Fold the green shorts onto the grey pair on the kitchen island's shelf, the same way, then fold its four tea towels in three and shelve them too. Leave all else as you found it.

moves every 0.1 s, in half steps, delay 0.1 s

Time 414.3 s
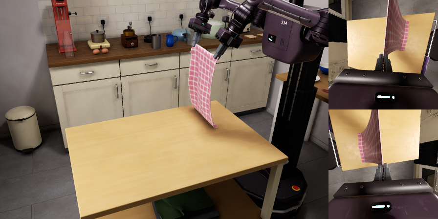C528 R541598609473588462415459466002e581551704 L560598561454588509585541534002e654551519

R458452486499502506500e515448470 L460452482496500505500e490448533
R454458484499500506500e514452467 L454458480496500505500e489452535
R456466485499500506500e513460466 L457468479496500505500e487460534
R464478488499500506500e508474471 L466478483498500506500e486474527
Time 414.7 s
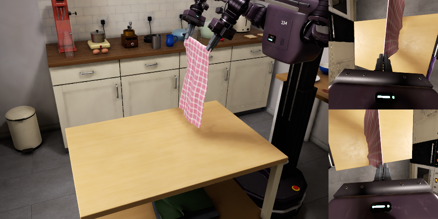C528 R530588605469587462417456467002e585540698 L549588556451587507584544532002e653540526

R476488494 L481488489
L493496495
R499500502
hold
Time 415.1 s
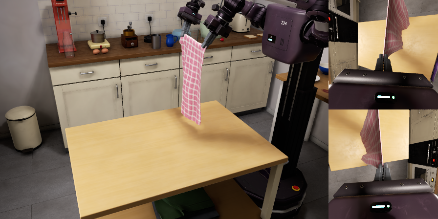C528 R528586604468586461417455467002e585539696 L547586555450586507583545533002e652539527

hold
hold
hold
hold
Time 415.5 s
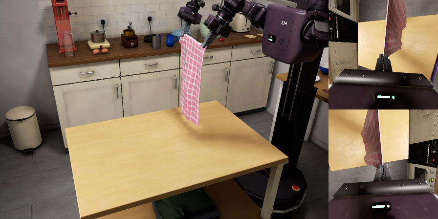C528 R528586604468586461417455467002e585539696 L547586556450586507583545533002e652539527

hold
hold
hold
hold
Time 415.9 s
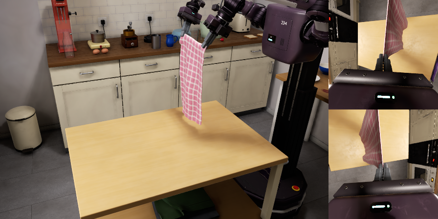C528 R528586604468586461417455467002e585539696 L547586556450586507583545533002e652539527

hold
hold
hold
hold
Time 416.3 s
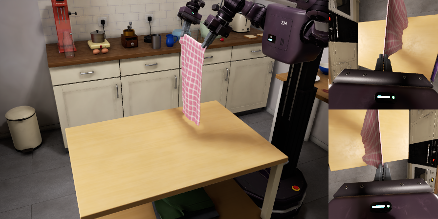C528 R528586604468586461417455467002e585539696 L547586556450586507583545533002e652539527

hold
hold
hold
hold
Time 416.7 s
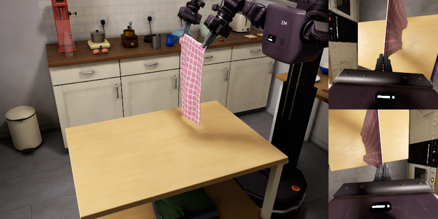C528 R528586604468586461417455467002e585539696 L547586556450586507583545533002e652539527

hold
hold
hold
hold
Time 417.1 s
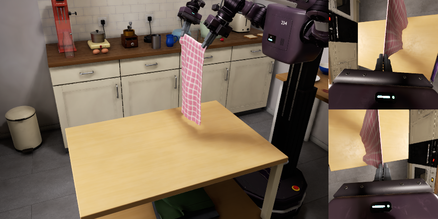C528 R528586604468586461417455467002e585539696 L547586556450586507583545533002e652539527

hold
hold
hold
hold
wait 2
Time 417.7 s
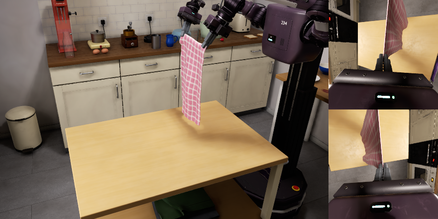C528 R528586604468586461417455467002e585539696 L547586556450586507583545533002e652539527

hold
hold
R509516504501500498500 L509514504497498497500
R517528505502502496500 L517526507498498495500
R526540509502502496500 L526540511500500496500
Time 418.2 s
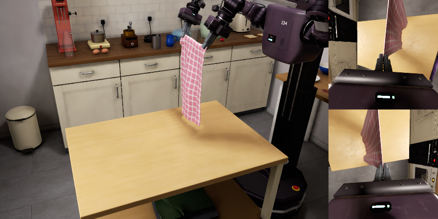C528 R530590605469587462416456468002e585540697 L549590556452587506584544533002e652539527

R534550513502500496500 L533550514500500496500
R537554514502498494500 L537554514501500494500
R539552515502498494500 L539554515502500494500
R539552515503500493500 L539552515503500493500
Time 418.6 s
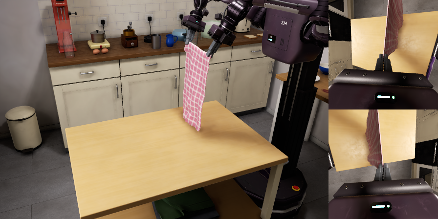C528 R537601608473589463415460467002e584544702 L557601559455589507585540534002e654544523

R539554515503500493500 L539552515503500493500
R539552515503500493500e495516511 L539552515503502493500e505516489
R543548517503500493500e498512510 L541550516501502492500
R545544517503500493500 L545544517501500492500
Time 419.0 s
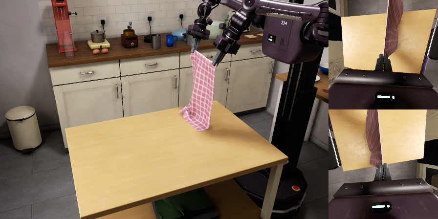C528 R546612611477591465413465466002e583548706 L565612563460591509587535534002e657548519

R547542518503500493500 L547542518503500493500
R547540518503500493500 L547540518503500493500
R547540518503498493500 L547540518503500493500
R547538518503500493500 L548538519503500493500
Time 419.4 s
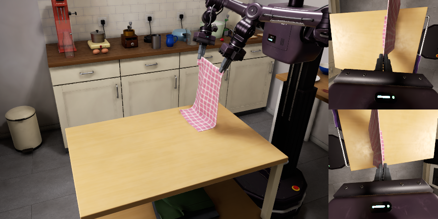C528 R556621615482593467411471465002e583552710 L575621567465593511589529535002e659552516

R548538519503500493500 L548538519503500493500
R548538521503500493500 L548538519503500493500
R548538519503500493500e500510509 L548538519501500492500
R548536519504500491500 L548536519501500492500e504508495
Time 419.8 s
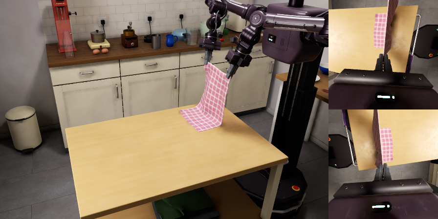C528 R565629618487594469410476465002e583555713 L584629570469594513590525536002e661556514

R550532520504500491500 L550534520504500491500e508508492
R554530521504500491500 L553530519504500491500e508510492
R556528522502500490500 L557528520505500489500
R556526522503500488500 L556526522505500489500
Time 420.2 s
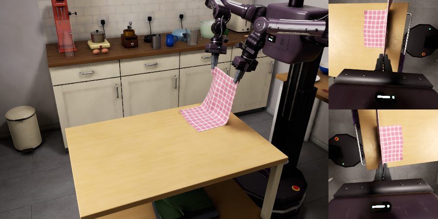C528 R576636623493596471408483465002e583558716 L595636575476596516592517536002e663558512

R558524523505498489500 L556524522503500488500
R556524522505498489500 L556524522503500488500
R554524521505500489500 L555522519505500489500
R545518517504500491500 L546518516504500491500
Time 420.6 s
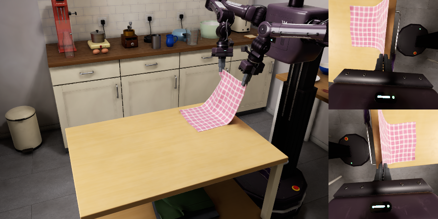C528 R588642628501597474407491464002e583561718 L607642579484597519593509537002e665561511

R534512513502500494500 L534512513502500494500
R518506508502500496500 L518506508
hold
hold
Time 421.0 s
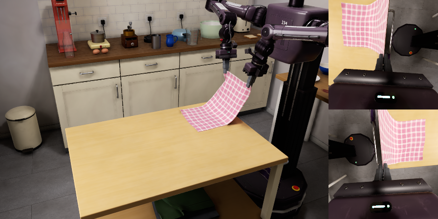C528 R592644629504597476407495464002e583562718 L611644581486597520593506537002e665562510

R502498501
hold
hold
R504498502
R504498502
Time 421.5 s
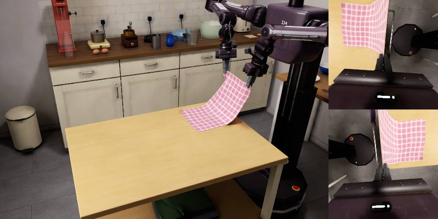C528 R592644629504597476407495464002e583562718 L611644581486597520593506537002e665562510

hold
hold
R510498513501500498500 L510498513502500496500
R516496524502500496500 L515496526502500494500e483488508
R515496531502500496500 L517496531502502494500
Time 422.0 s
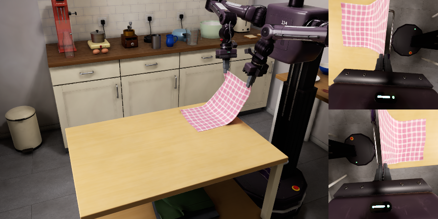C528 R593644631505597476407496464002e585562721 L612644583487597521593504537002e664561511

R513498530502500496500e514498519 L517496531502502494500
R510498517502500496500 L511498520
hold
hold
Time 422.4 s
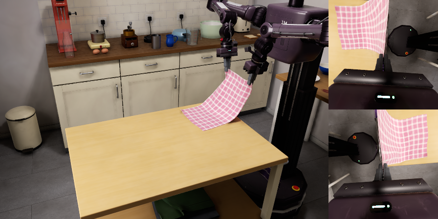C528 R595643636507597477407498464002e587562724 L614643588490597522593501536002e661560513

hold
hold
hold
L504498502
